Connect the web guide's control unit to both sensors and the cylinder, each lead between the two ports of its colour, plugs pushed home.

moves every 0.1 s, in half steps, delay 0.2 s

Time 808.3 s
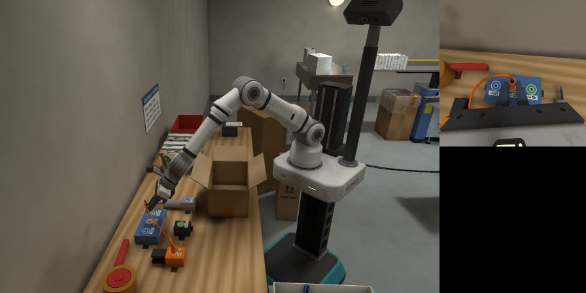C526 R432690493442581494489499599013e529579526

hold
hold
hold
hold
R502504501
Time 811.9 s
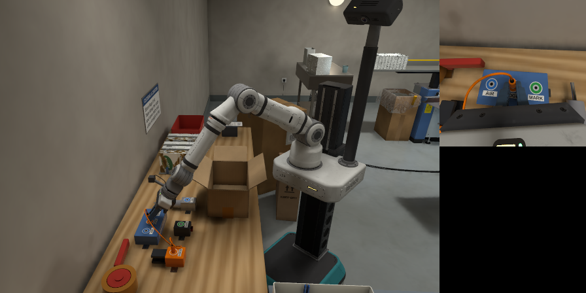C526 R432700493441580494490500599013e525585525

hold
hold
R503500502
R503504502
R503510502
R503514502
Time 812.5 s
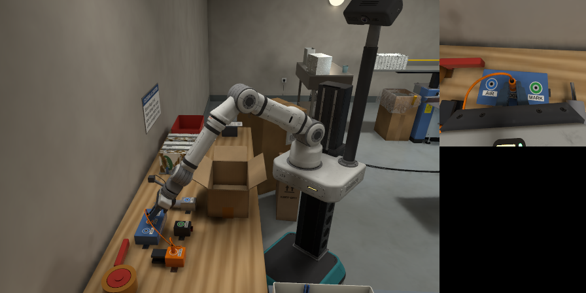C526 R432700493441580494490500599013e525585525

R503518502
R503524502
R503528502
R503534502
R502538501
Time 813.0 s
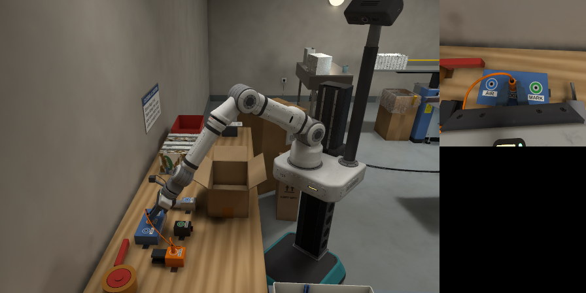C526 R432700493440580494490500599013e525586525

R502544501
R503546502
R497506498501500498500
R497504498
hold
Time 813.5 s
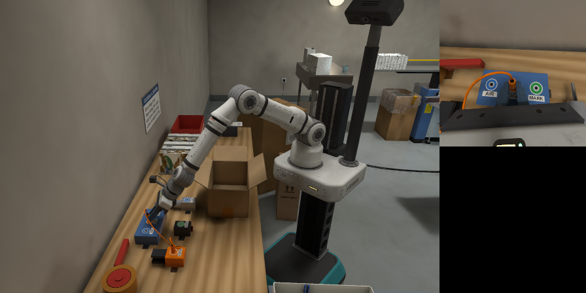C526 R431701493438578494490500599013e525587524

hold
hold
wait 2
R497502498
R497500498
R497498498
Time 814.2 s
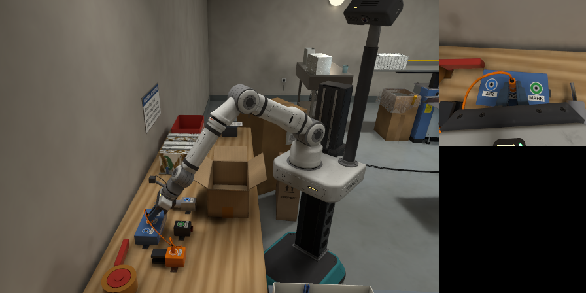C526 R431700493439579495490499600013e525586524

hold
hold
R497498498499500502500
R497498501498500506500
R497498501498500511500
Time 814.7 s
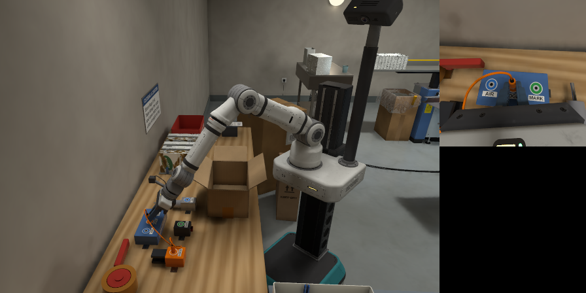C526 R431700493439579495490499599013e525586524

R499498502497502512500
R499498502497502512500
R499498502497502512500
R500498500498500511500
R500502500499500509500
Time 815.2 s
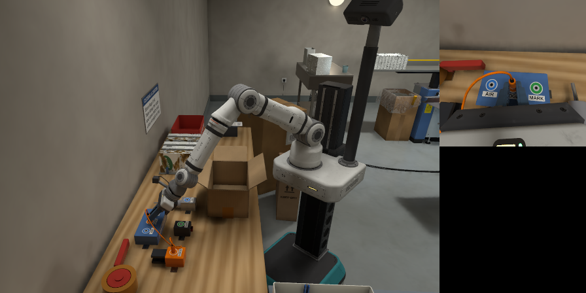C526 R432700493433574494491500600013e525585524

R498506499
R498512499
R498516499
R498520499
R498524499
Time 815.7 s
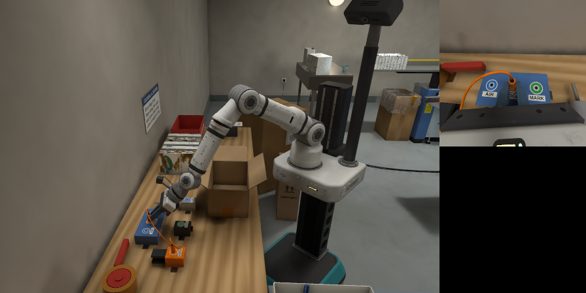C526 R432701493429570493491501600013e525586523

R498530499
R500534500
R500538500
R498504499500500496500
hold
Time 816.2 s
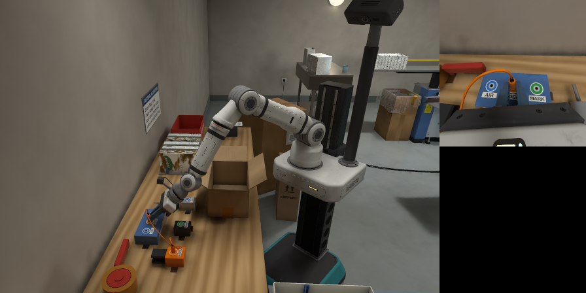C526 R432701493427568493491501600013e525587523

hold
hold
hold
hold
R500496500499500497500
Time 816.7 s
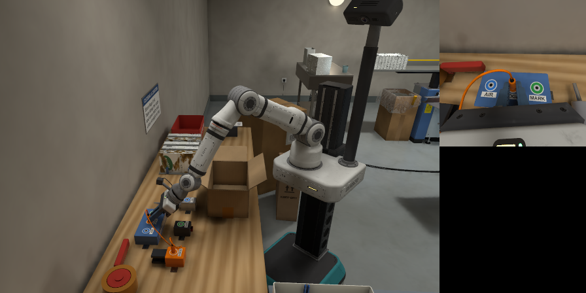C526 R432702493428569493491501600013e525587523

R500494500
R500492500
R500490500
hold
hold
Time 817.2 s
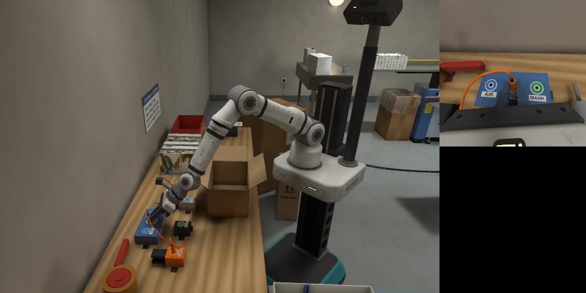C526 R432702493429570493491501600013e525586523

R500494500
R500496500499500502512
hold
hold
hold
R504500500500500500510
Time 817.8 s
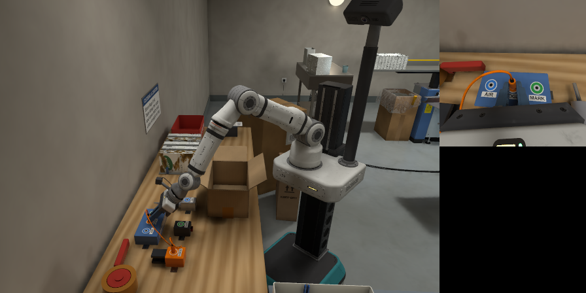C526 R431701493429570493491501600019e525586523

R518482502
R531460503
R537446505
R533440504
R521428504503498499500
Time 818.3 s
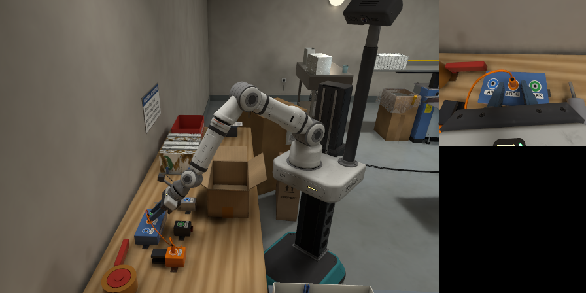C526 R435697493429570493491501600035e528582524

R512414508504496500500
R512410526510492499500
R519414548516490498500
R529426569518488497500
R538438584521488497500
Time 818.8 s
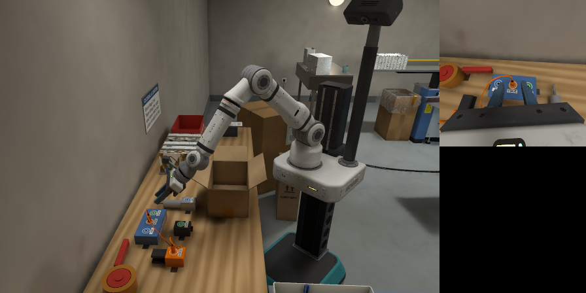C526 R440677496429570493488497599035e538567529

R544452598522490495500
R545460603520492494500
R547468604520492494500
R548472607520494494500
R549478608522494492500
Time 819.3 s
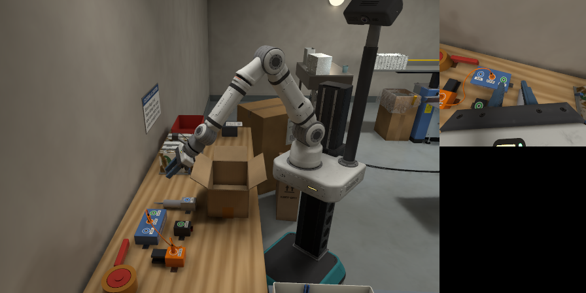C526 R450661518432573499478481596035e552552542

R549480608522494492500
R550484606522496492500
R550486606522496492500
R551490609523496491500
R553492610524496489500
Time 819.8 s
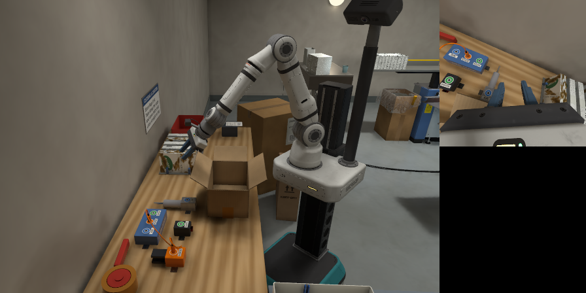C526 R463655545436576509470465589035e565543554

R554494608524498489500
R552496607523498486500
R554502608522498484500
R554508608524498482500
R554514608523498479500
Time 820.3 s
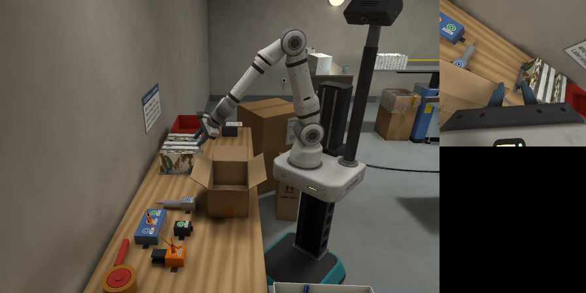C526 R476652573443579522463452580035e575539562

R555520607521498475500
R556530605518498471500
R555538602518498469500
R555548600518500464500
R554556597516500460500
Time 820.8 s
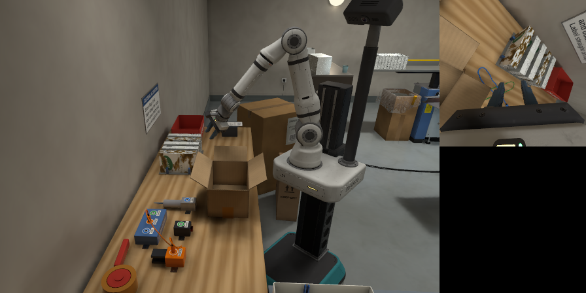C526 R491657601458584535451447569035e578538568

R555566588513500454500
R556574579512502448500
R554586561510502444500
R551596542507502441500
R549600524506502439500
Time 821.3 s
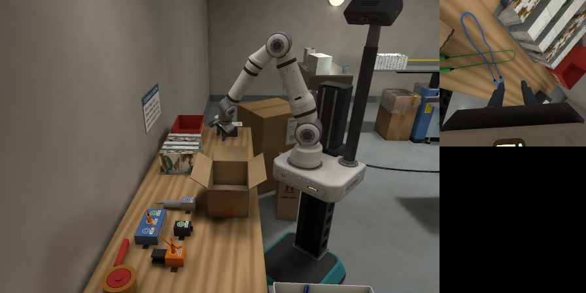C526 R506672625491589545433461563035e563544578

R543594511505502444500
R534576503505502456500
R523554501503502469500
R514528500501502484500
hold
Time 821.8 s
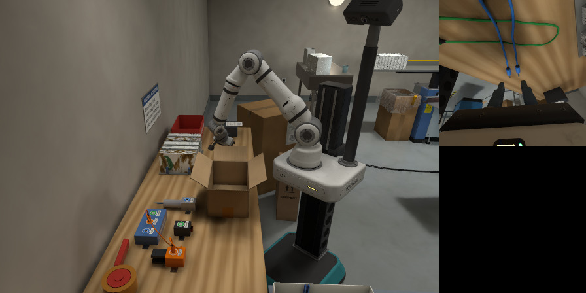C526 R518696631534580549422495563035e537564588

hold
R499498502500500500500
hold
R500500500
hold
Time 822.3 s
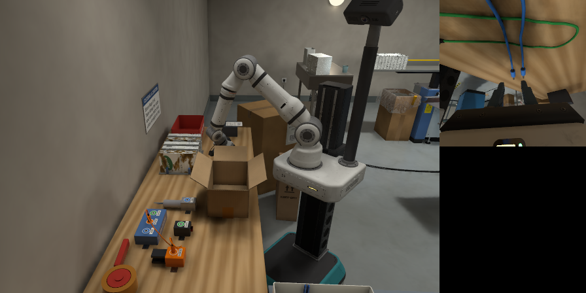C526 R520699631541577549423500564035e533569589

hold
R512510518500500500490
R525522535
R530534538
R524540530502498501500
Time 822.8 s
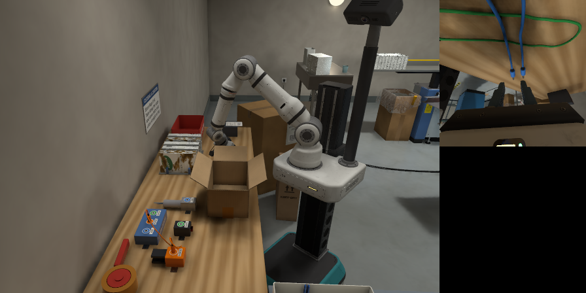C526 R522700634541577549423500564029e533569590

R514540519
R509538513
R505534508
R504530505
hold
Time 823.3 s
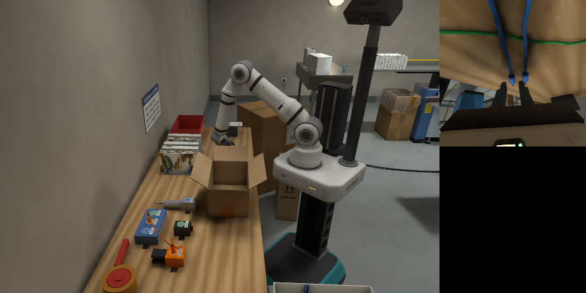C526 R526711640540577550422500563025e530576597

R502506501
hold
R500500500500500500475
hold
hold
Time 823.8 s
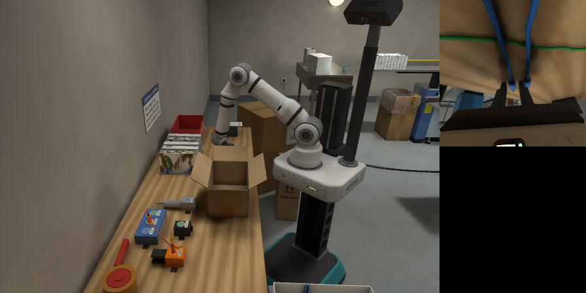C526 R527714640540577550422499563025e528579599

hold
hold
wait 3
R500474500
R501448498
R501424498496502502500
